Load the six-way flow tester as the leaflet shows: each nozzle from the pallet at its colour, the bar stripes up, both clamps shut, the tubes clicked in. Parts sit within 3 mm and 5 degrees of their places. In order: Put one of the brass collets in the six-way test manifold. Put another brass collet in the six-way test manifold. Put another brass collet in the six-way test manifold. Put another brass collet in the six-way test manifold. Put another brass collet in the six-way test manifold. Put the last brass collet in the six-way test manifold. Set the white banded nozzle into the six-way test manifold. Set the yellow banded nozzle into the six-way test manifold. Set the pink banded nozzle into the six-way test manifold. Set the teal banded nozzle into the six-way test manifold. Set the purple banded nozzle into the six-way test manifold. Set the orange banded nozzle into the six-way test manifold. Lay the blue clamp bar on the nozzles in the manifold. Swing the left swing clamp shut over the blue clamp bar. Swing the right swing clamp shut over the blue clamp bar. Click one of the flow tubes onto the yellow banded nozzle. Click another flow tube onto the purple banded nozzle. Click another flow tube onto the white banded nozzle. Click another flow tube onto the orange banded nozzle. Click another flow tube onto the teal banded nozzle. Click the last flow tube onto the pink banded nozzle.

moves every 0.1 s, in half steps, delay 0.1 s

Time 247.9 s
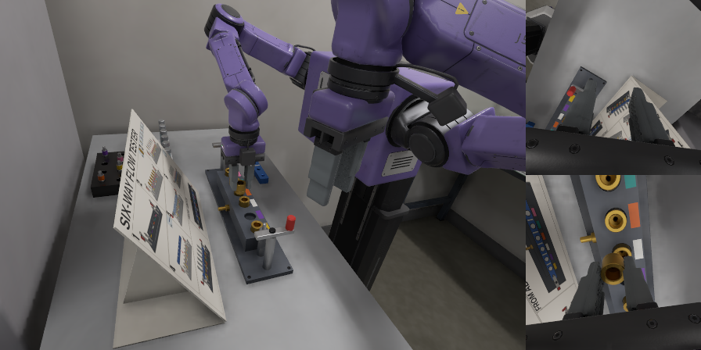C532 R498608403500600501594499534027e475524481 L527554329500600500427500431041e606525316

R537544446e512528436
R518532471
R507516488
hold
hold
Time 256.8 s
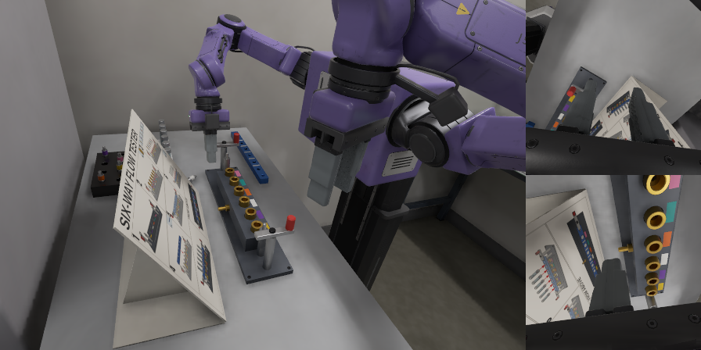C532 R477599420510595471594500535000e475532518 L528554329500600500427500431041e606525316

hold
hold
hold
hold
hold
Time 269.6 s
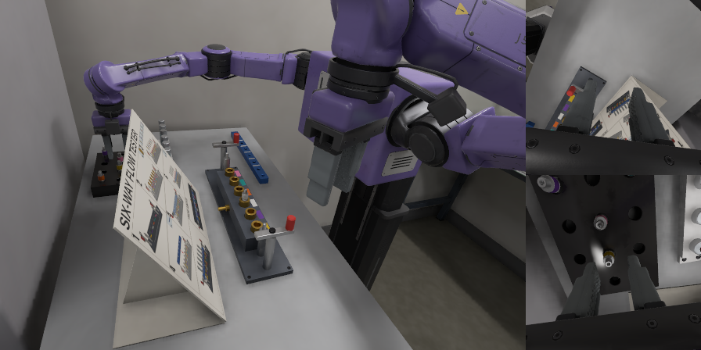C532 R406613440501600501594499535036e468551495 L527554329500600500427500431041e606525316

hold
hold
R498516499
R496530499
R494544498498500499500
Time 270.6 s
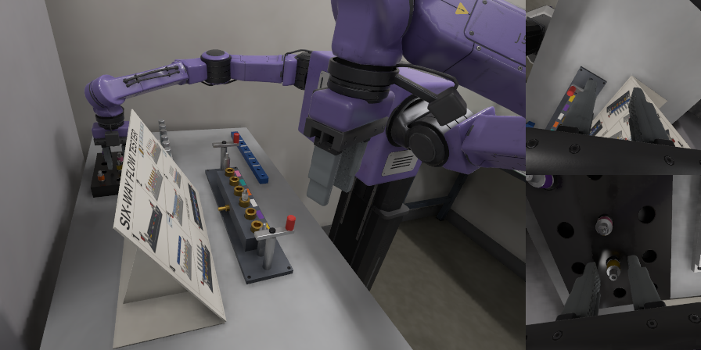C532 R405622439501600500594499535036e468555493 L527554329500600500427500431041e606525316

R500504500
R500502500499502502464
Re499508504
hold
R500500500500500500500
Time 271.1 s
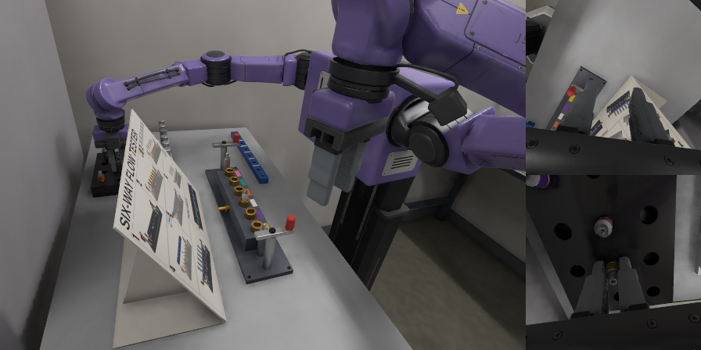C532 R405623439500600500594500535015e468556493 L527554329500600500427500431041e606525316

R500496500
R500480500
R502458501
R514430501
R532414502
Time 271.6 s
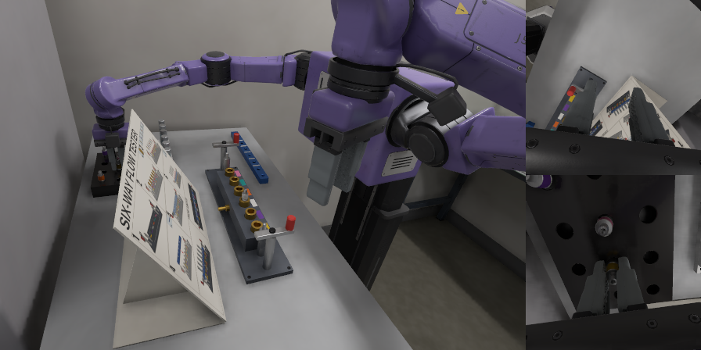C532 R405621439500600500594500535015e468556494 L527554329500600500427500431041e606525316

R565412504e502456565
R596420508e510460588
R621428509e516462596
R636434510e520462592
R642440511e522464582
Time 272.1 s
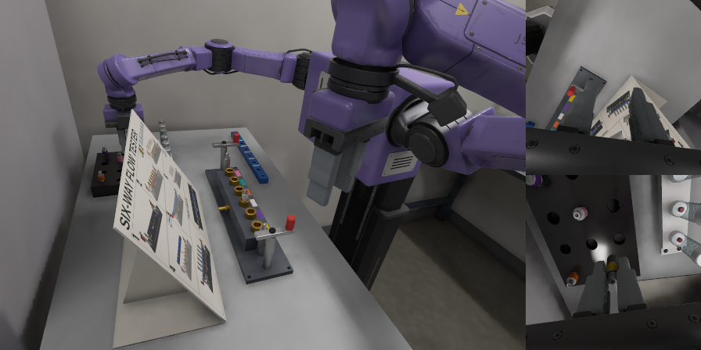C532 R419605440499600500594501535015e470546509 L527554329500600500427500431041e606525316

R645446508e522466569
R643454496e519470550
R641464480e513470527
R632476453e501474492
R623486428e492474460
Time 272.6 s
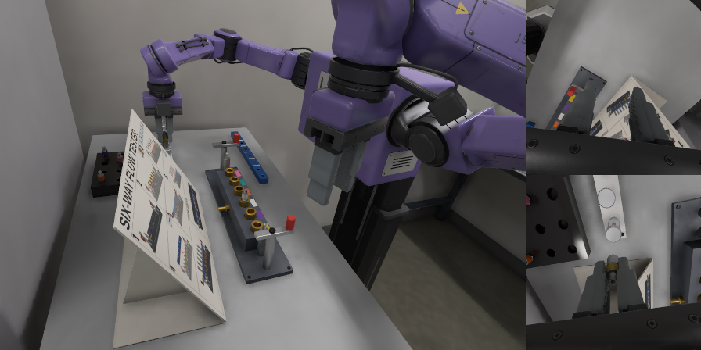C532 R442596440499600499594501535015e473541519 L528554329500600500427500431041e606525316

R616498408e484480431
R613508398e483484418
R612516396e484488410
R610520395e488490401
R609522397e492492394
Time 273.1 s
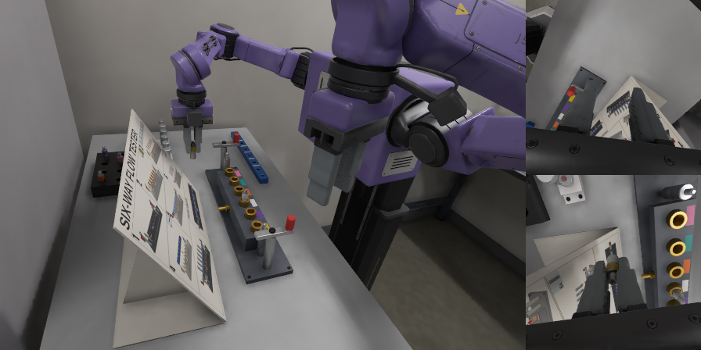C532 R464595424500600500594500535015e470537507 L527554329500600500427500431041e606525316

R609524397e498494390
R609524397e505494384
R610524395e513496380
R608522394e521500377
R608522394e529500378
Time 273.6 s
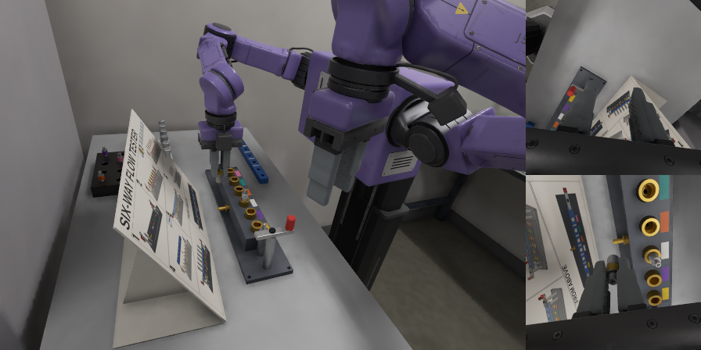C532 R485600404500600501594500535015e470536486 L527554329500600500427500431041e606525316

R608522396e537504379
R604522401e542510383
R585528422
R561532444
R534528468
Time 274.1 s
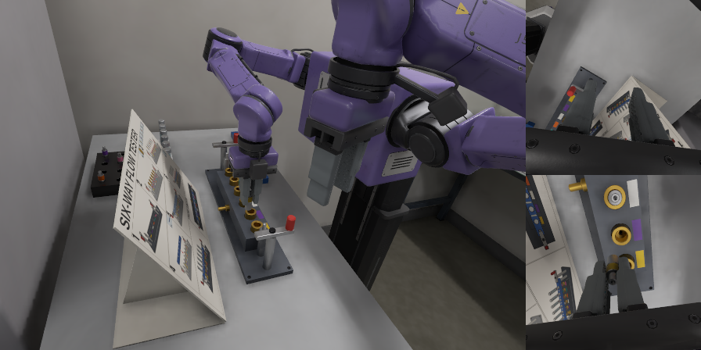C532 R504604385500600501594500535015e476537463 L528554329500600500427500431041e606525316

hold
hold
hold
hold
hold
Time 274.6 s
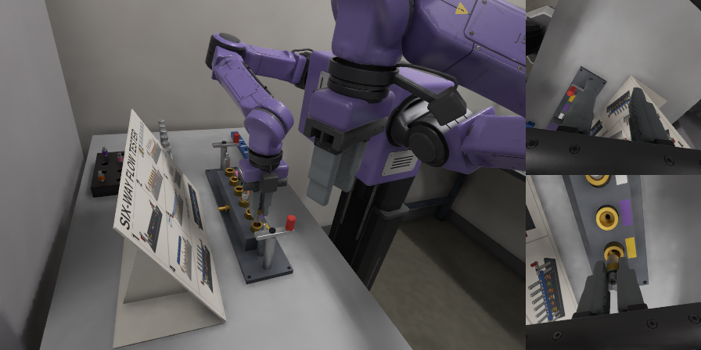C532 R508608381500600500594500535015e478538459 L527554329500600500427500431041e606525316

R501508503
R501518503
R501526503
R501532503
R500534500
R500534500
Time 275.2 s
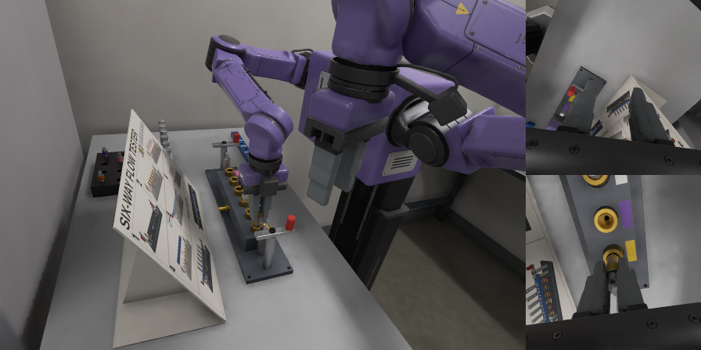C532 R508612382500600500594500535015e478540458 L527554329500600500427500431041e606525316

R500526500
hold
hold
hold
hold
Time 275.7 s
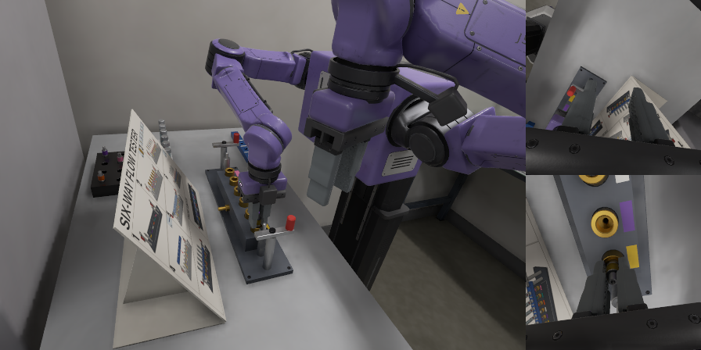C532 R508616382500600500594500535015e478542458 L527554329500600500427500431041e606525316

R499500502500500500513
hold
hold
hold
R500496500e499504502
R500478500e499496504
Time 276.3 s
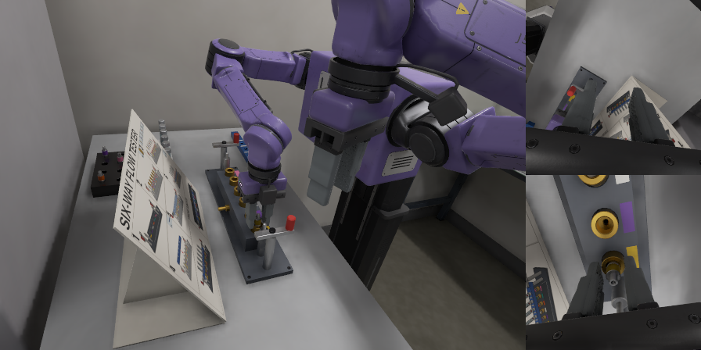C532 R508616382500600500594500535028e478542458 L527554329500600500427500431041e606525316

R499456502e500482506
R493430506e499462514
R486418518500500500508e493456529
R462432547e478460560
R438458581e463478593
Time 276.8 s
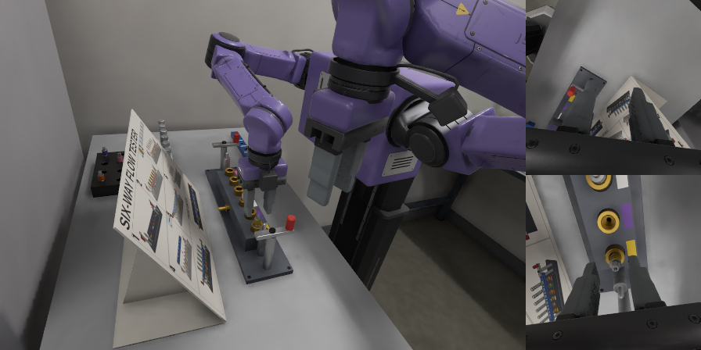C532 R507606383500600500594500535036e478538460 L528554329500600500427500431041e606525316

R417482607e455494620
R405496620e458502634
R403500625e466508641
R403504625e476512643
R403502625e487516643
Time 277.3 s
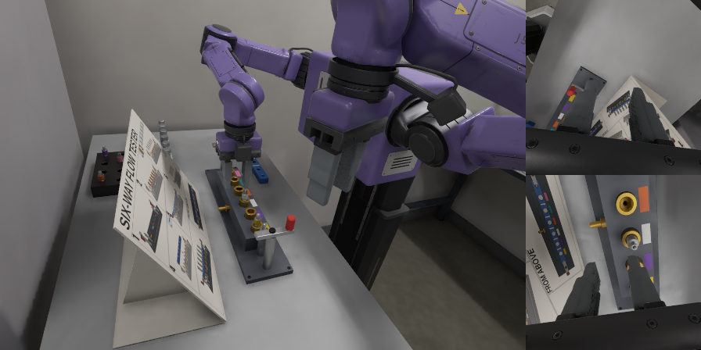C532 R492602403500600499594501535036e471536481 L527554329500600500427500431041e606525316

R403504625e497518639
R400504622e506520638
R395504618e514522624
R386504608e519522611
R378504598e519522587
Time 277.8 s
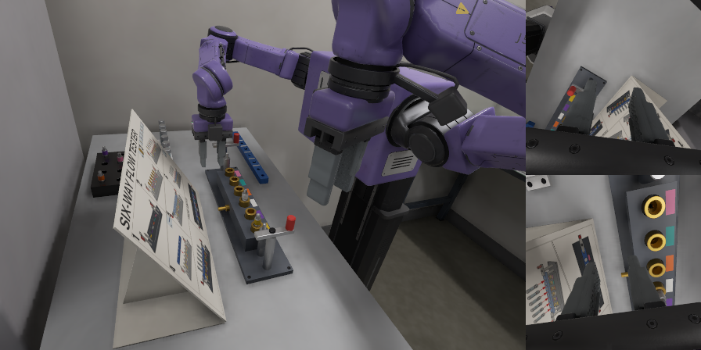C532 R471602427500600499594500535036e471540511 L527554329499600500427500431041e606525316

R367504581e517520567
R358504566e511516539
R352504553e504514517
R349504546e497516497
R346508540e492516482
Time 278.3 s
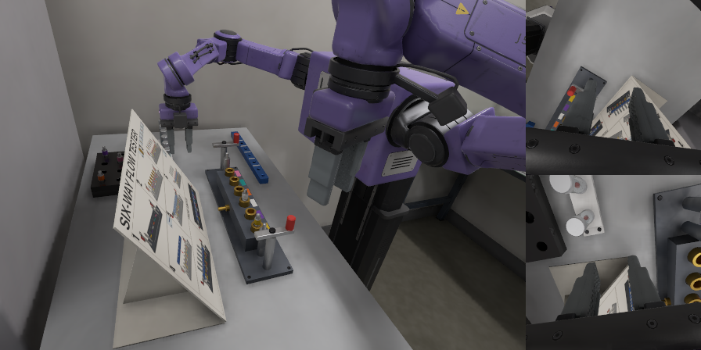C532 R448603439500600499594500535036e473543519 L528554329499600500427500431041e606525316

R348512537e489520472
R349520535
R349526535
R350534536499498502500
R358538532
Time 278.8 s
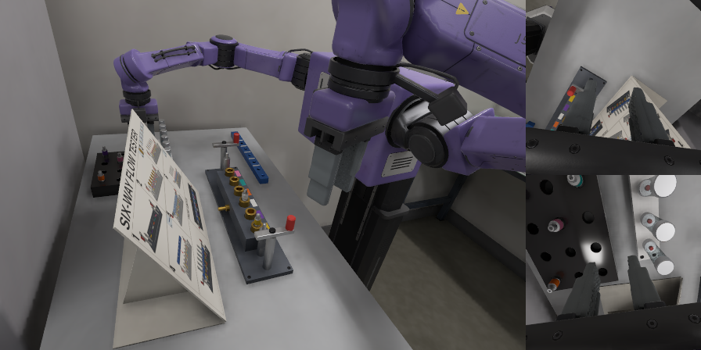C532 R420606446501600500594499535036e471546514 L527554329499600500427500431041e606526316

R386544526
R420544518
R455534510501500503500
hold
hold
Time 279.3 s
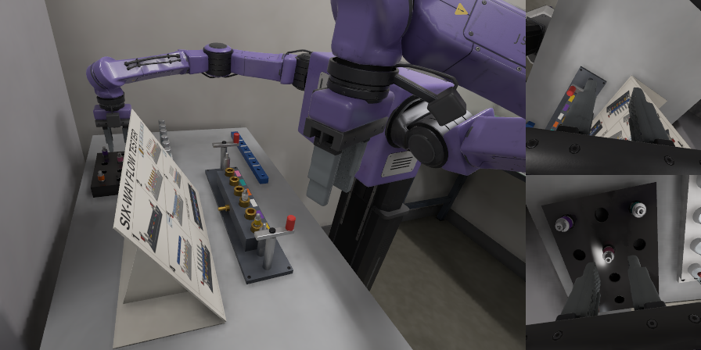C532 R402613450501600500593499536036e468551501 L527554329500600500427500431041e606526316

hold
R498502499
hold
hold
R499514502
R497528501
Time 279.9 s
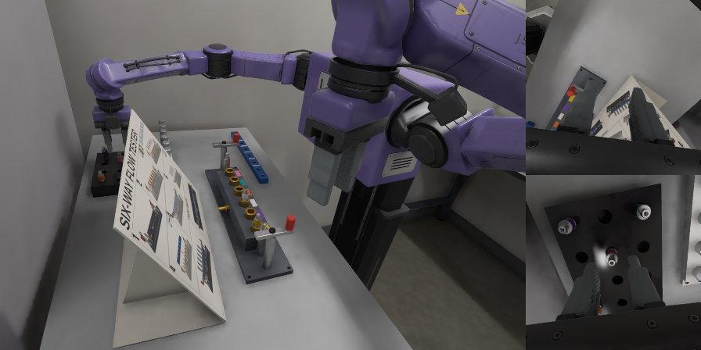C532 R401614450500600500593500535036e468552500 L527554329500600500427500431041e606526316

R497542503e503524497
R497546503499502502500
R497542503
R499534504
R499520502
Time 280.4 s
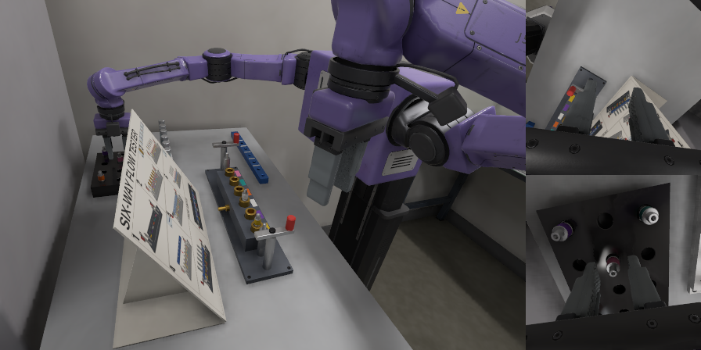C532 R401620451500600500594500535036e468555500 L527554329500600500427500431041e606525316

hold
hold
R500502500500500500464
R500500500
hold
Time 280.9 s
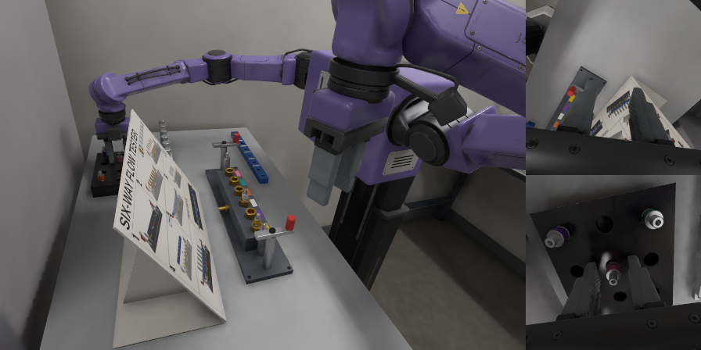C532 R401623451500600500594501535028e468556500 L527554329500600500427500431041e606525316

hold
R500496500
R500478500
R503456499
R518430498
R537412498
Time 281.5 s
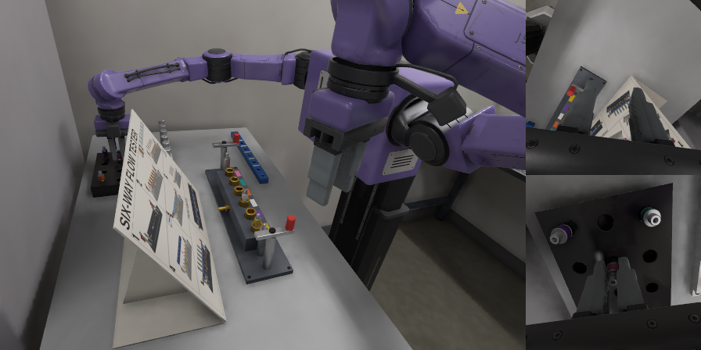C532 R401618451499600500594501535015e468554501 L527554329500600500427500431041e606525316

R572410492e508460566
R603418489
R628428486
R641434485
R648444485e523468567
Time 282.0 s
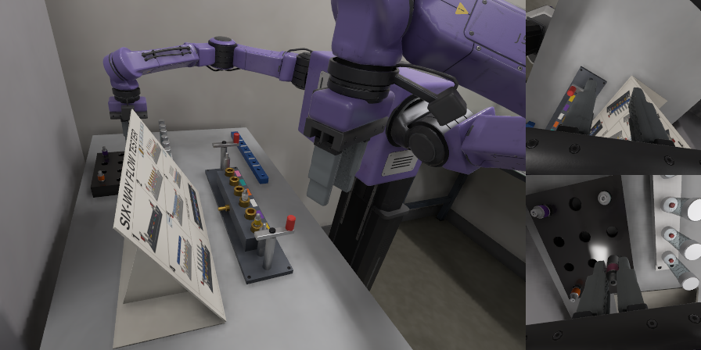C532 R416604449498600499594502535015e470547512 L527554329500600500427500431041e606525316

R652454485e524472559
R655472484e521482549
R657490483e519486540
R657508483e514492529
R657520483e510500523
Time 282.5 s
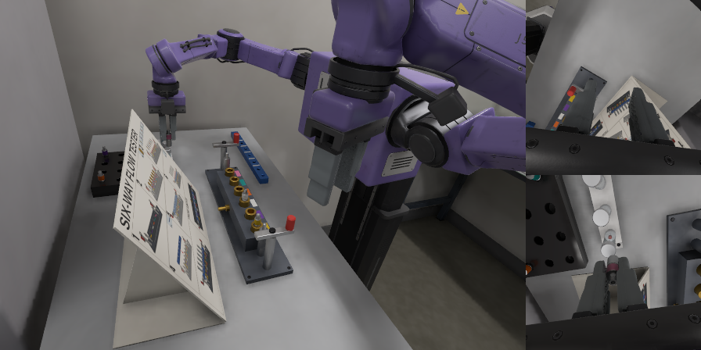C532 R444598445499600499594502535015e475542523 L527554329500600500427500431041e606525316

R657526483
R656530482
R656530482
R648530483
R621534488e491502479
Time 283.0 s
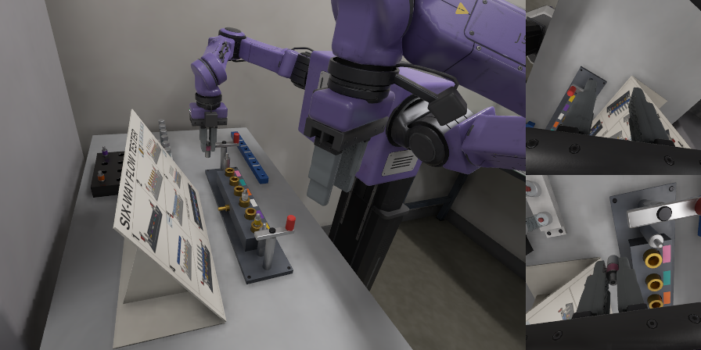C532 R475603442499600500594501535015e476541525 L527554329500600500427500431041e606525316

R587536491e490512481
R552532495
hold
hold
hold
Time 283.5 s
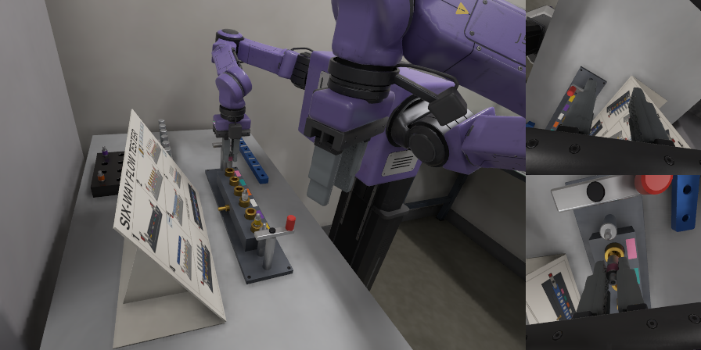C532 R486608440500600500594500535015e474543523 L527554329500600500427500431041e606525316

hold
hold
R499508502
R499516502
R499524502
R499530502
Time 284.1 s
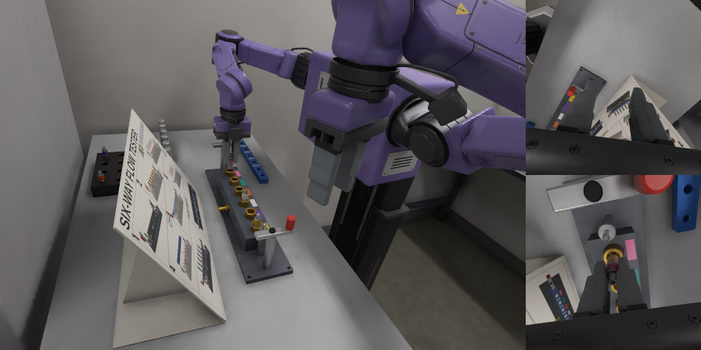C532 R486609440500600500594500535015e474543523 L527554329500600500427500431041e606525316

R499532502
R500532500
R500524500
hold
hold
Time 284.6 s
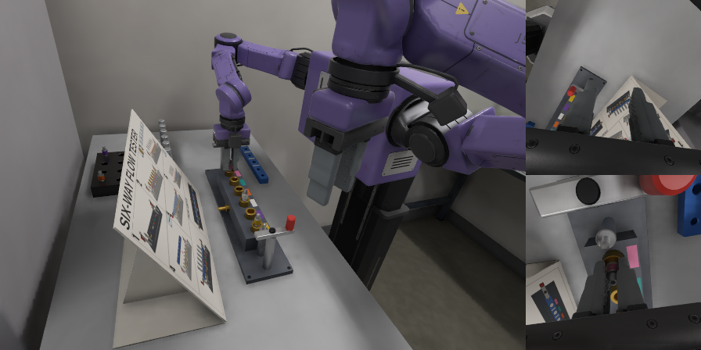C532 R486615440500600500594500535015e474546522 L527554329500600500427500431041e606525316

hold
hold
R500500500500500500513
hold
hold
hold
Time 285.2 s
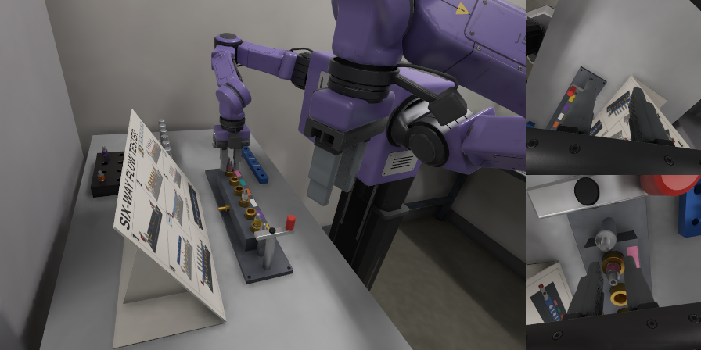C532 R486615440500600500594500535028e474546522 L527554329500600500427500431041e606525316

R500488500
R500470500
R497444501
R492420503e509468510
R465416512500500500508
R427432523
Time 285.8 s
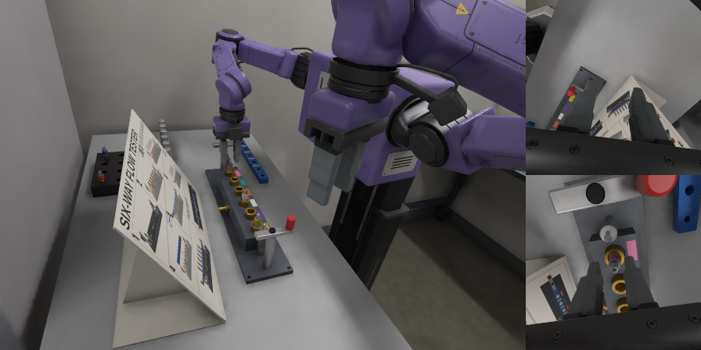C532 R485606441499600500594501535036e475542524 L528554329500600500427500431041e606525316

R391456537
R367474542
R357486547
R354496548e509520521
R354504548
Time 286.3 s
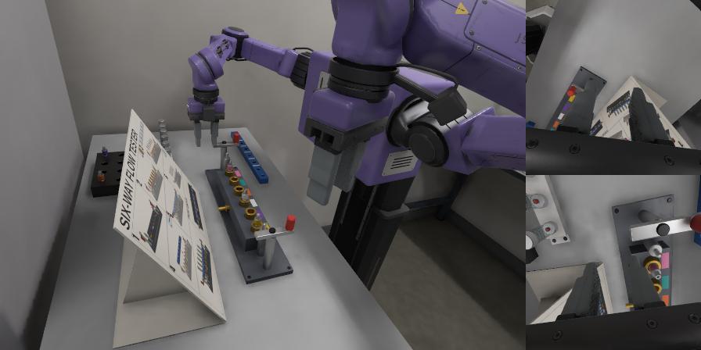C532 R465600447500600499594500535036e478541530 L527554329500600500427500431041e606525316

R354510550
R354514550
R354514550
R354516548
R355522546e481518467
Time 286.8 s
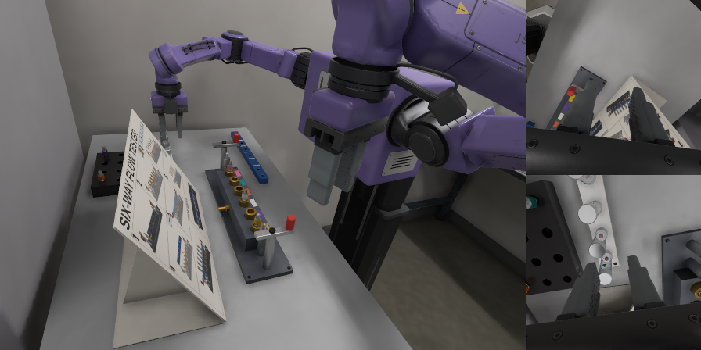C532 R438601456500600499594500535036e478544531 L527554329499600500427500431041e606525316

R358532545
R363544543
R382554537502498501500
R414558528
R446550517
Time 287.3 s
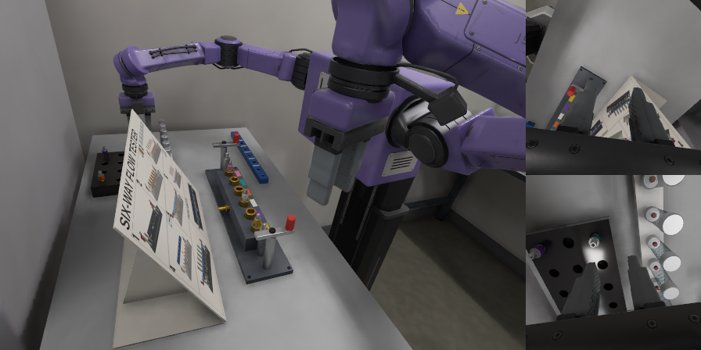C532 R412608465501600500594499535036e474548523 L527554329499600500427500431041e606525316

R473534509
hold
hold
hold
hold
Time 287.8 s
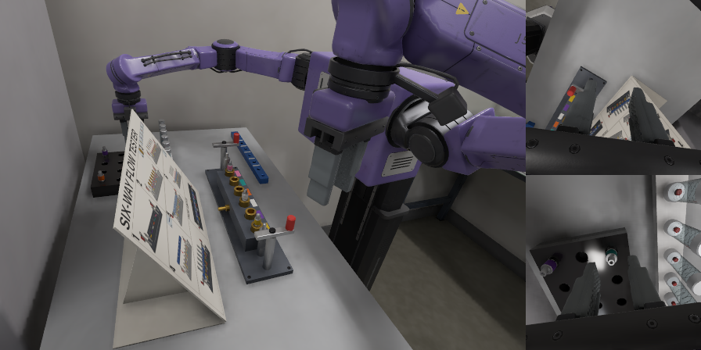C532 R407613466501600500593499536036e472550519 L527554329500600500427500431041e606525316

R500516500499502502500
R497530501
R497544503
R497548503
R497544501e500520496
R498534499e501520498
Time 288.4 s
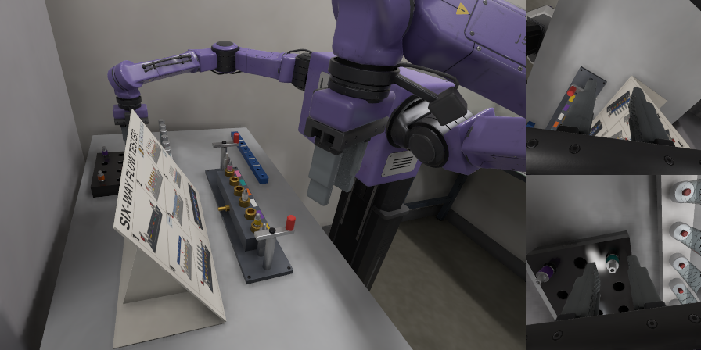C532 R407619467500600500594500535036e472553518 L527554329500600500427500431041e606525316

R500522500
hold
hold
R500500500500500500464
hold
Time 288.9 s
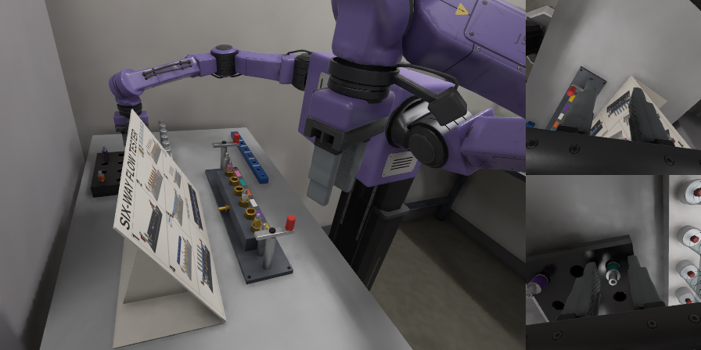C532 R407623467500600500594500535036e472554518 L527554329500600500427500431041e606526316

hold
hold
R500496500
R500480500
R502458501
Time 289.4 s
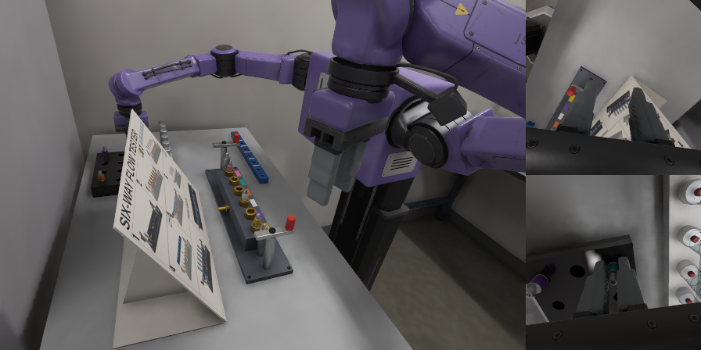C532 R407623467500600500594500535015e472554518 L527554329500600500427500431041e606526316

R512432496
R526412489
R554406476
R583412464e516468536
R606420454
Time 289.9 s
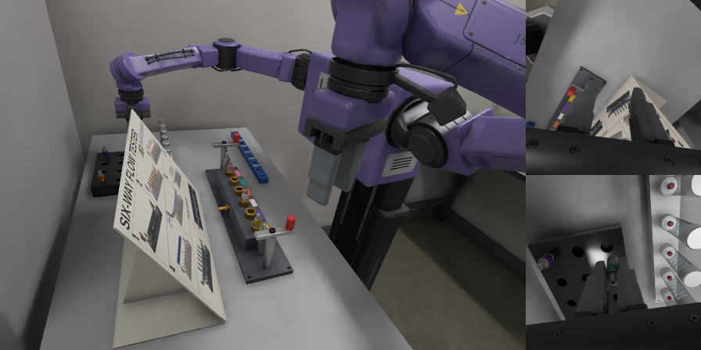C532 R411610465499600500594501535015e473549521 L527554329500600500427500431041e606526316

R619430448
R627442445
R632460443
R635478441
R638494440e503490503
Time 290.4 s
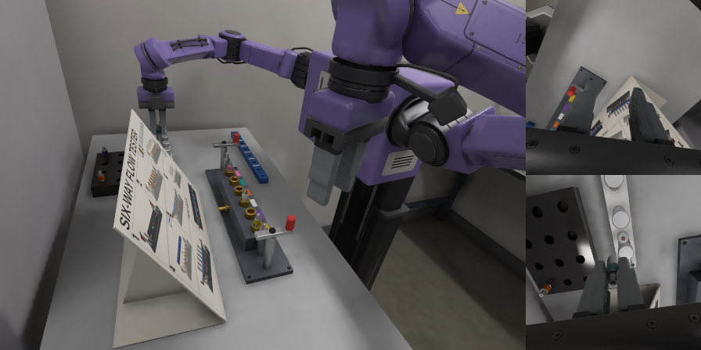C532 R433598455499600500594501535015e476544527 L527554329500600500427500431041e606525316

R640506439
R640514439
R640520439
R638524438
R638524438e482494454
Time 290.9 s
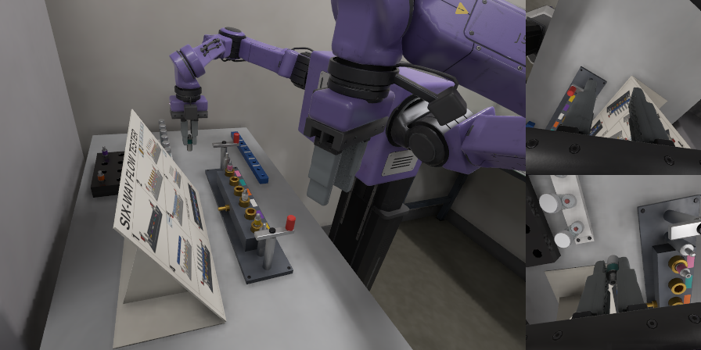C532 R461600442499600500594501535015e475541525 L527554329500600500427500431041e606525316

R638524438
R638524440
R630526444
R606530456
R575534469e486506454
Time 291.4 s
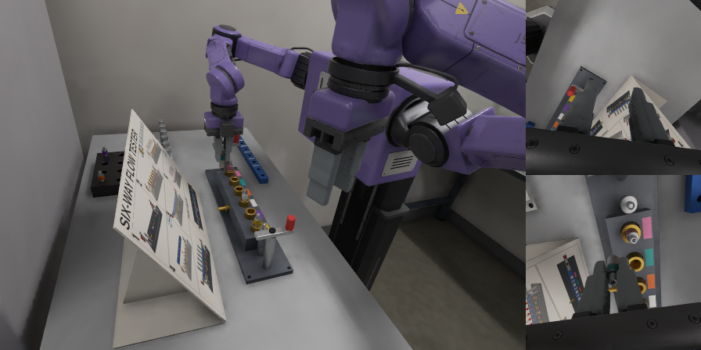C532 R484604432499600500594501535015e472539515 L527554329500600500427500431041e606525316

R543528483e491514468
R520518493
hold
hold
hold
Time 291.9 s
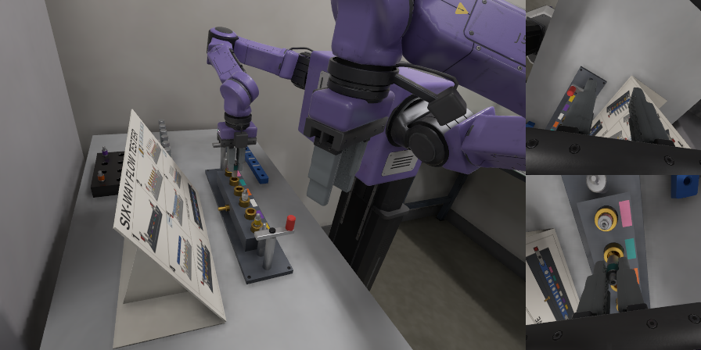C532 R491608429500600500594500535015e470540509 L527554329500600500427500431041e606525316

hold
R500508500
R499516502
R499526502
R499530502
R500532500
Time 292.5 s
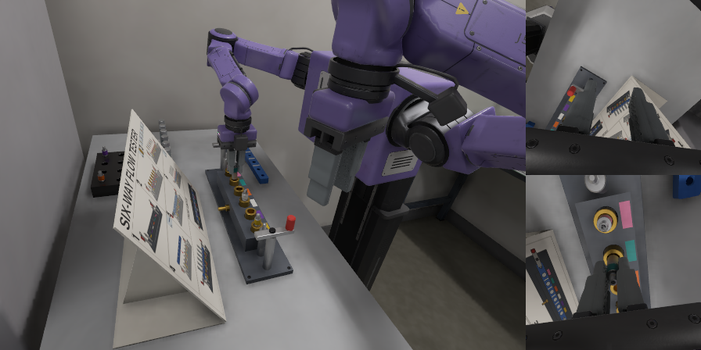C532 R491611429500600500594500535015e470541509 L527554329500600500427500431041e606525316

R500532500
R500524500
hold
hold
hold
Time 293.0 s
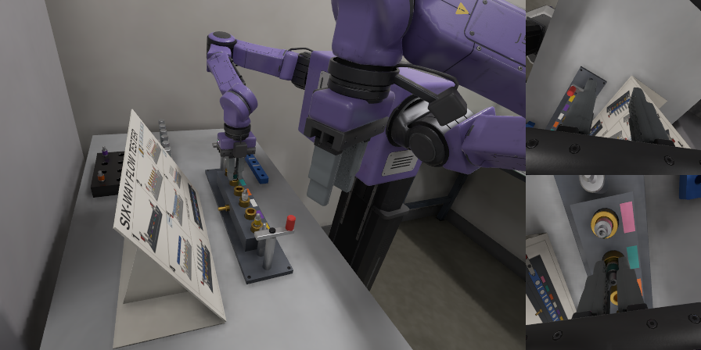C532 R491615429500600500594500535015e470544508 L527554329500600500427500431041e606525316

hold
R502500501500500500513
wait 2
R500500500
R500494500
R500482500
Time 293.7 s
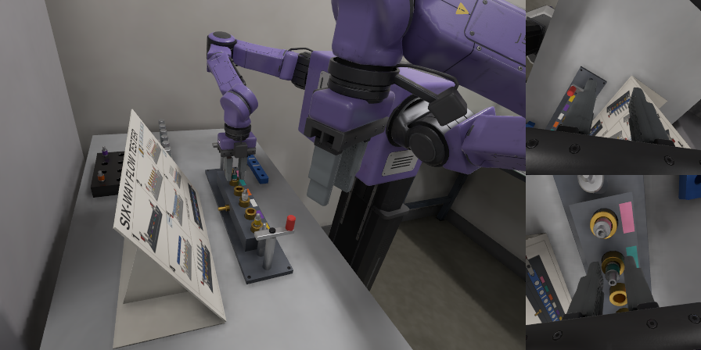C532 R491615429500600500594500535028e470544508 L527554329500600500427500431041e606525316

R500466500e503484503
R500446500e505478504
R500440500
R500444500
R500458500
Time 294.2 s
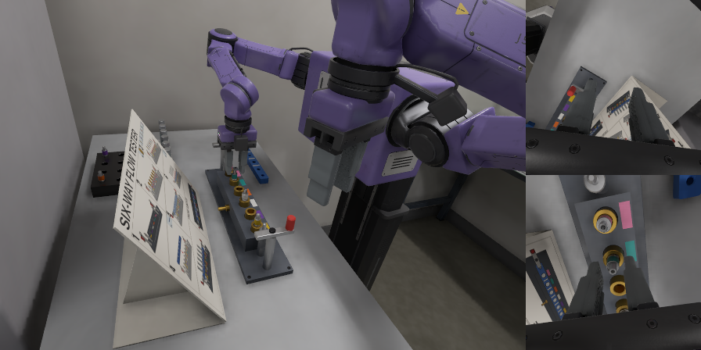C532 R491609429500600500594500535028e470541509 L527554329500600500427500431041e606525316

hold
hold
hold
hold
hold
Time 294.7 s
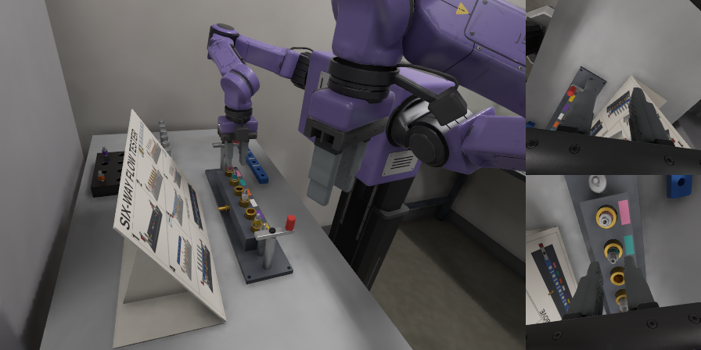C532 R491604429500600500594500535028e471538509 L527554329500600500427500431041e606525316

B502500505
B507500518
R500500500 B513500533
L500502496 B516501538
B512500529
hold
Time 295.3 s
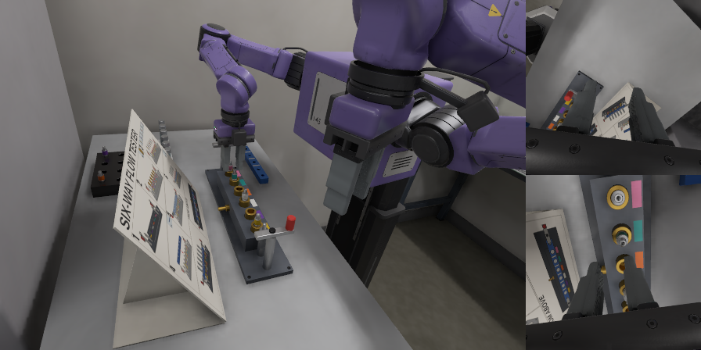C532 R489604420500600500591500542028e463538499 L533554323499600500432500426041e612525316

L502496505
L503494511
hold
hold
hold
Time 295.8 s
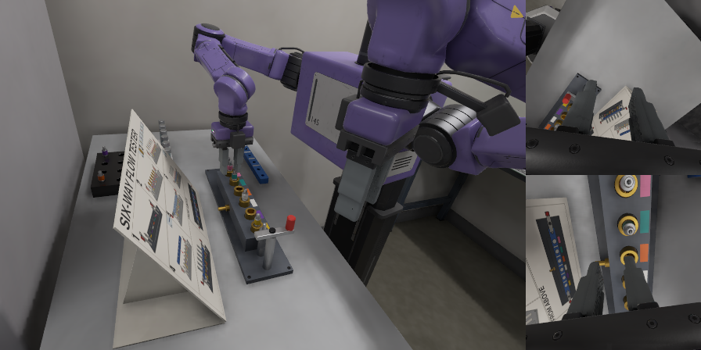C532 R488604418500600500590500544028e460538496 L534553322499600500434500425041e614525316

hold
hold
hold
hold
hold
